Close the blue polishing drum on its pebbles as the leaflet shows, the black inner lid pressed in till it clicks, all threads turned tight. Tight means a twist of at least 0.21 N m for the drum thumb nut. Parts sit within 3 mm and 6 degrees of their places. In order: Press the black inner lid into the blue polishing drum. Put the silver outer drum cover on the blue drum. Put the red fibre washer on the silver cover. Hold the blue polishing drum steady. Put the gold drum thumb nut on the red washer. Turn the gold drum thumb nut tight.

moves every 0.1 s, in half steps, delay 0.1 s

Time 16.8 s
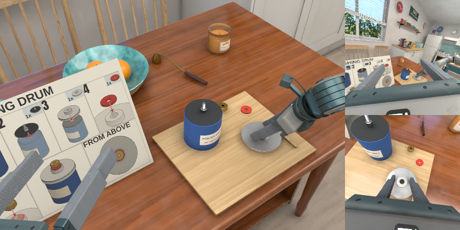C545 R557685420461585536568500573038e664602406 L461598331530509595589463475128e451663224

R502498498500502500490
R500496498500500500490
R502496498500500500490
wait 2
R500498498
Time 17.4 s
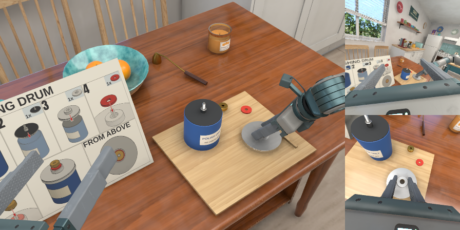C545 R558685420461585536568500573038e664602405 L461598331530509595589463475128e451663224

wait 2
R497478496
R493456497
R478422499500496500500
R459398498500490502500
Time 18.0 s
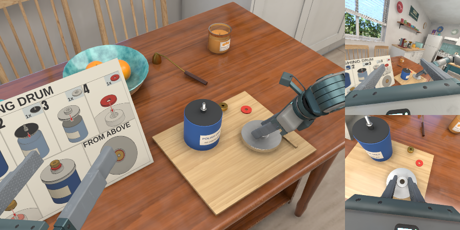C545 R557682420461585536568500573038e664601405 L461598331530509595589463475128e451663224

R443384498500486502500
R435380499500486500500
R425384501500484500500
R415392500500482500500
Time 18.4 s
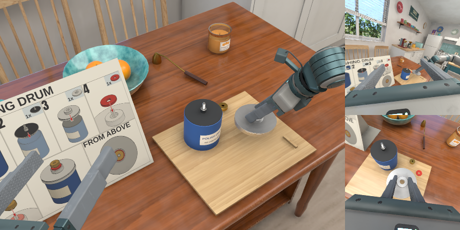C545 R547663421459585533563500578038e658604409 L461598331530509595589463475128e451663224

R399410500502482502500e394544548
R387430500502482502500
R379460501502482502500
R383488501500482500500
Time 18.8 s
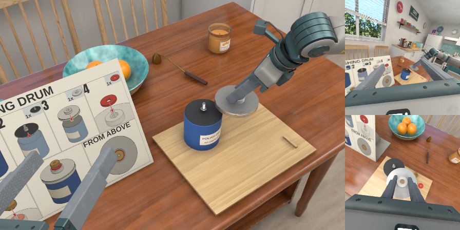C545 R530648421455585528554500584038e639612417 L461598331530509595589463475128e450664224

R411516499500486500500
R445528498502490502500
R475528497
R493520497
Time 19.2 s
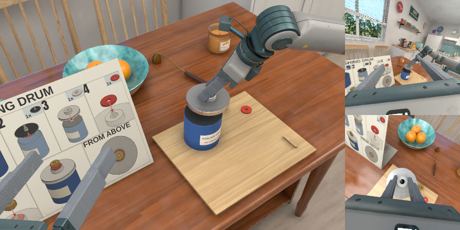C545 R515651421453585525547500588038e628617419 L460598331530509595589463475128e450664224

hold
hold
R500498498
hold
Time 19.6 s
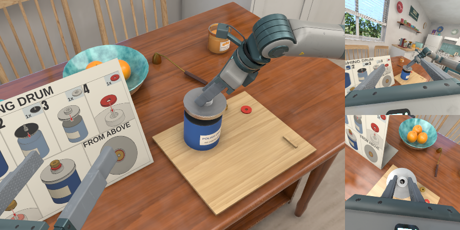C545 R515653421453585525546500589038e628617419 L461598331530509595589463475128e450664224

hold
R500508498
R500518498
R498528498
R500530498
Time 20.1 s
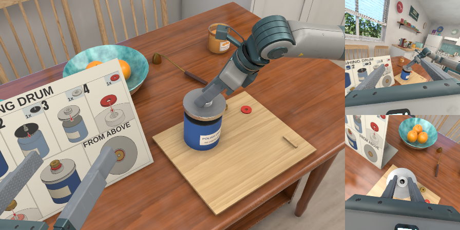C545 R515655421453585525546500589038e628619419 L461598331530509595589463475128e450664224

R500526498
R500522498
R502518498
R502516498
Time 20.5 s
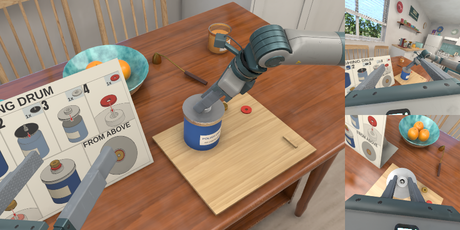C545 R514660422453585525546500589038e629620418 L461598331530509595589463475128e450664224

R501510496
hold
hold
R500500498498500500514
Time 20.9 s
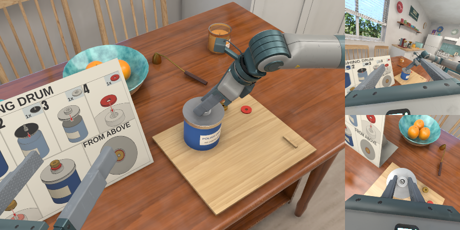C545 R515662421453585525546500589038e629621418 L461598331530509595589463475128e450664224

R500500498
hold
hold
hold
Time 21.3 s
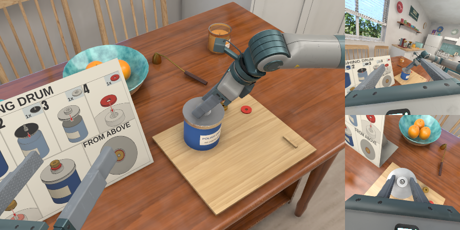C545 R514662421453585524546501589052e629621418 L461598331530509595589463475128e450664224

hold
R502480498
R506460501
R525442517502506500500
R550438535502510500500
R577456556502516500500
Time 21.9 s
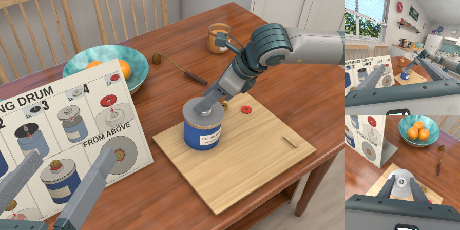C545 R516656423453585525548500588052e631617418 L461598331530509595589463475128e450664224

R593482570500518502500
R600514575500520502500
R599538573500520502500
R590562566502520502500
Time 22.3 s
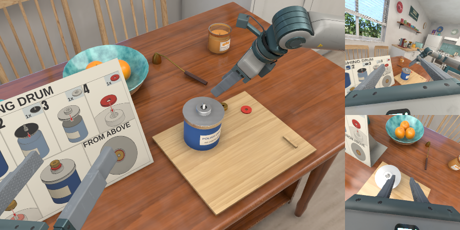C545 R532654435455584530557500582052e648611414 L461598331530509595589463475128e451664224

R581578559502520502500
R572592552502520500500
R565598545502520500500
R549596533502518500500
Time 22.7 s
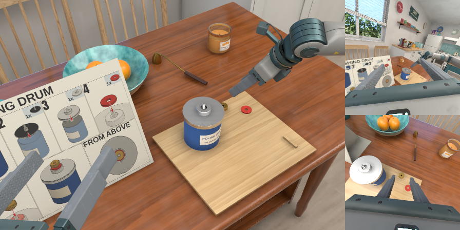C545 R545668445459584536566500575052e658607409 L461598331530509595589463475128e450664224

R534586523502514502500
R518562510
R508538503
R504518497
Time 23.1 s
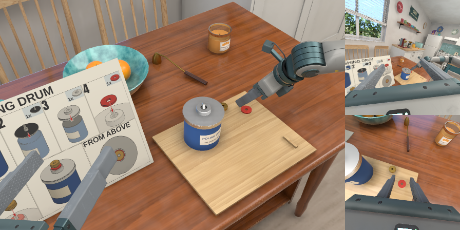C545 R551682450461583539571500570052e659608408 L461598331530509595589463475128e450664224

hold
hold
hold
R500508498
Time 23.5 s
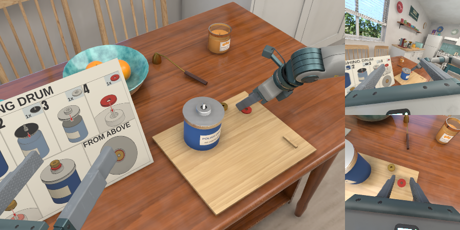C545 R551684450461583540572500570052e659608408 L461598331530509595589463475128e450664224

R500520498
R502526498
R502524498
hold
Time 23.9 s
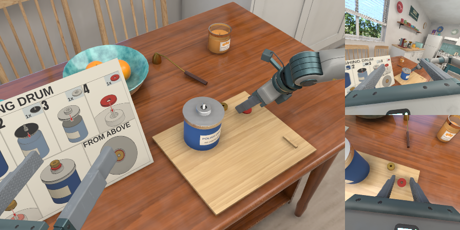C545 R551688450461583540572500570052e658609409 L461598331530509595589463475128e450664224

R499506496
hold
R500498498500500500460
R502498498500500500460
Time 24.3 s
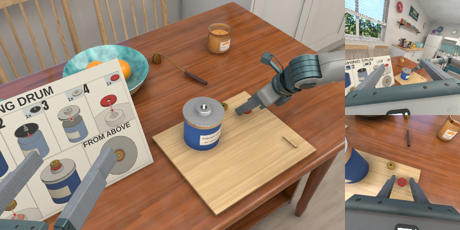C545 R551689450461583540572500570051e658610409 L461598331530509595589463475128e450664224

R502498498500500500460
R500498498500500500490
R500498498500500500490
R500498498500500500490
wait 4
R499478496
R495456493
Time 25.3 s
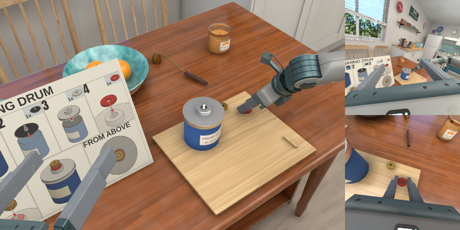C545 R551689450461583540572500570033e658609409 L461598331530509595589463475128e450664224

R479422483500494500500
R463400471500490500500
R452384462500484500500e479494511
R443382456500482500500e468498517
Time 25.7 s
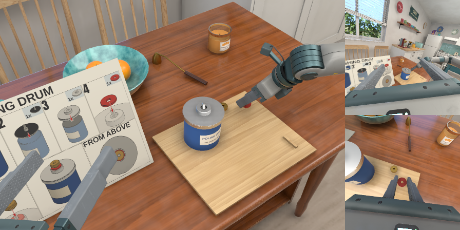C545 R547677447460583538569500572033e657608409 L461598331530509595589463475128e451664224

R436386451500482500500
R427394444500480500500
R418412435500480500500
R409430426500478500500
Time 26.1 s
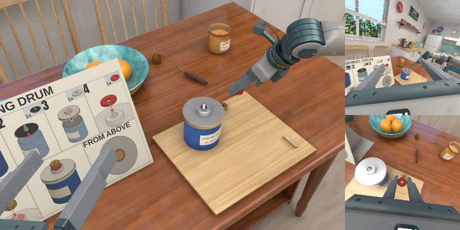C545 R536658438456583534561500580033e649609413 L461598331530509595589463475128e451663224

R400456421500478500500
R402478421500480500500
R420500437500484500500
R445514453500486502500
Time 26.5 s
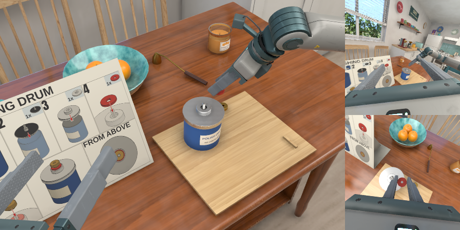C545 R520651426453584528550500586033e632616418 L461598331530509595589463475128e451663224

R472518474
R488516488
R497508496
R500504498
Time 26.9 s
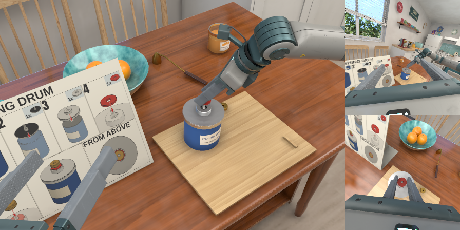C545 R514654421451583525546500589033e629618418 L461598331530509595589463475128e451663224

hold
hold
hold
R502504498
R502508498
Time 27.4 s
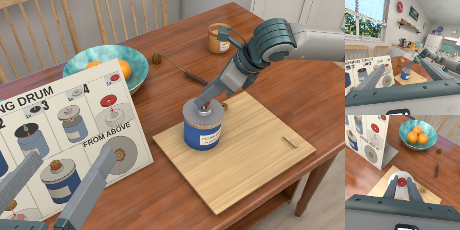C545 R514655421451583525546500589033e629618418 L461598331530509595589463475128e451663224

R502514498
R502514498
hold
hold
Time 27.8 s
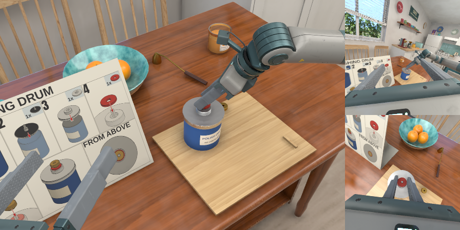C545 R514657421451583525546500589033e630619418 L461598331530509595589463475128e451663224

R500498498
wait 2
R500506498
R502514498500500498513
R502514498
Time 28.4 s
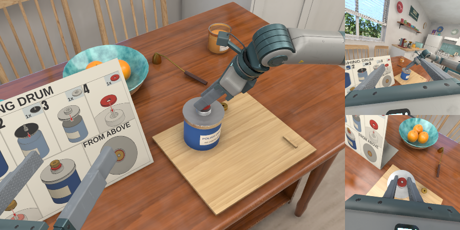C545 R514659422451583525546500589041e630620418 L461598331530509595589463475128e451663224

hold
hold
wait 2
R502482498500498498500 L510512511498502502500
R505466503501492496500 L520528527499504506500
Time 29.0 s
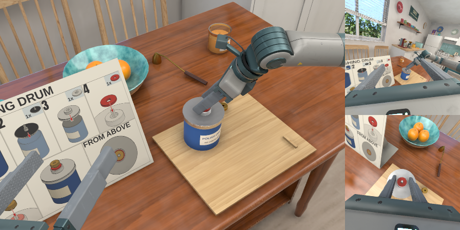C545 R514660422451584525546500589046e629620418 L461598331530509595589463475128e451664224

R513456518500484488500 L534552552497508510500
R523460533499474482500 L544570568496512513500
R533474544499468476500 L552582581494514515500
R537490549499466476500 L557588587492514517500
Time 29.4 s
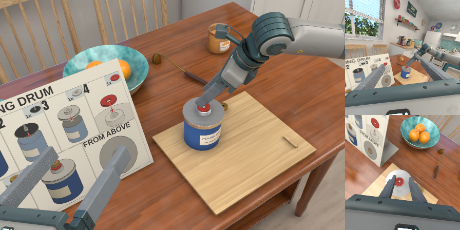C545 R517653425455587520536497593046e629616419 L466607340534513593590468471128e454667230

R537506549498466474500 L559590587495514519500
R537518549498466474500 L557590587495514519500
R535526546498466474500 L557592587494514517500e537520561
R535532544498466474500 L557590587492514517500e535514564
